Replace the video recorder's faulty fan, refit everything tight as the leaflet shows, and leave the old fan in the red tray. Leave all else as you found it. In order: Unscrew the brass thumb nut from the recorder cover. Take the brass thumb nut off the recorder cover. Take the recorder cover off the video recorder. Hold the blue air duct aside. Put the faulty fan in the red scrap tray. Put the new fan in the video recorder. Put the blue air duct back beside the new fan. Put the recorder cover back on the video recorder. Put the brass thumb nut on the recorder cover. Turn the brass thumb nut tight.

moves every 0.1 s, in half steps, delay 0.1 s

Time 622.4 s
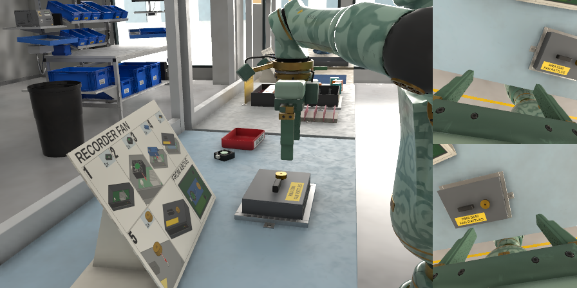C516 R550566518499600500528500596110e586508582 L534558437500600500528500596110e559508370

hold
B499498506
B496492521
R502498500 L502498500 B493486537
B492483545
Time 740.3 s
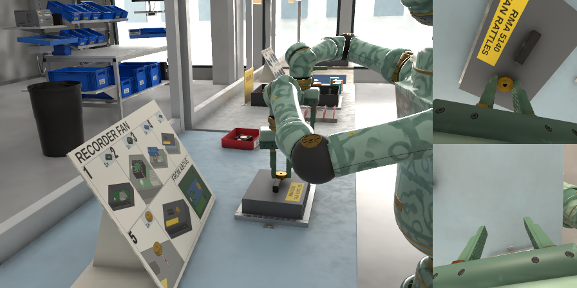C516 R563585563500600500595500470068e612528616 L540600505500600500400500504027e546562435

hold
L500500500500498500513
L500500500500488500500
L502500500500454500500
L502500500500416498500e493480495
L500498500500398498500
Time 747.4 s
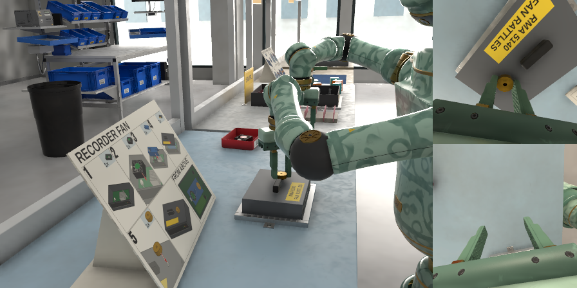C516 R563585563500600500595500470068e612528616 L540600505500600500402500482027e545561435

L500498500502542500500
L500498500502532500500
L500500500500498500500
hold
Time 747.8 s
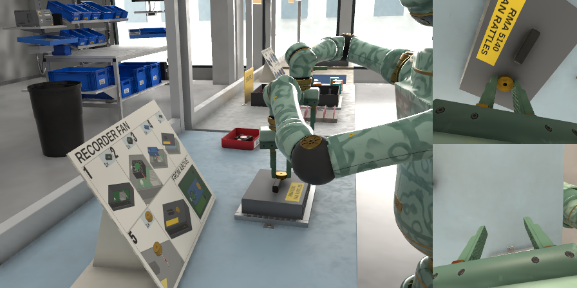C516 R563585563500600500595500470068e612528616 L540600505500600500400500509027e546563436

hold
hold
hold
L502500498500498500516
hold
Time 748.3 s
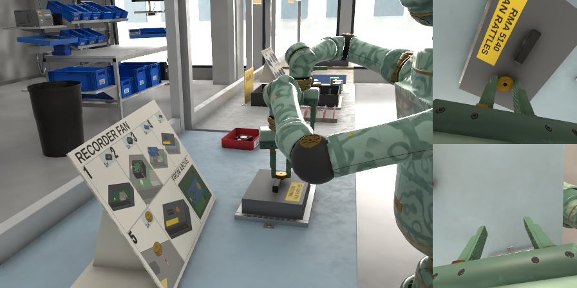C516 R563585563500600500595500470068e612528616 L540600505500600500400500505027e546562436

L500498500
L500486500
L502470500
L502448498
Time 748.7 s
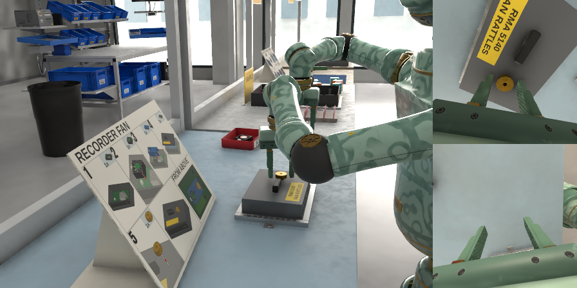C516 R563585563500600500595500470068e612528616 L540600505500600500400500504043e546562436

L503428496
L514414486
L527414472
L541428460
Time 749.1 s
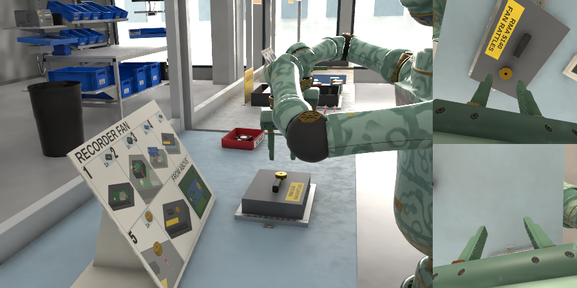C516 R562585563500600500595500470068e612528616 L541585504500600500400500504043e543549434

L548446451498500498500
L544464454
L534478467
L519490481
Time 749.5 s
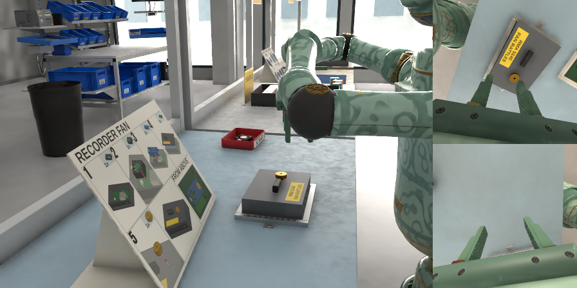C516 R563585563500600500595500470068e612528616 L550573495500600501400500504043e542537426

hold
L502500498
hold
hold
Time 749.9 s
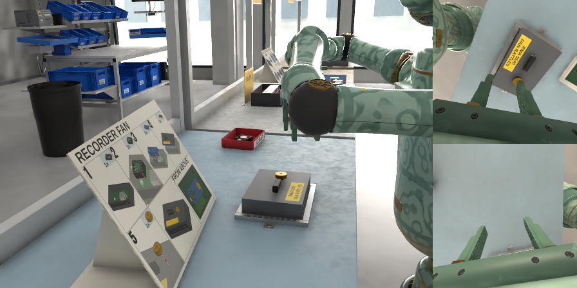C516 R563585563500600500595500470068e612528616 L552571493501600500400501504043e542535424

hold
hold
hold
hold
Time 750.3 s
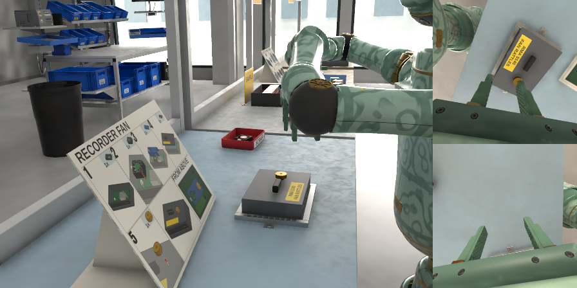C516 R563585563500600500595500470068e612528616 L552571493501600500400501504043e542535424

hold
hold
hold
hold
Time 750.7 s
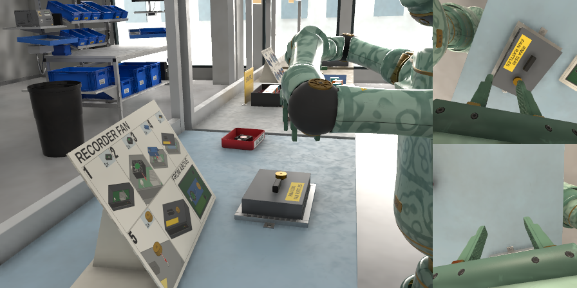C516 R563585563500600500595500470068e612528616 L552571493501600500400501504043e542535424

done
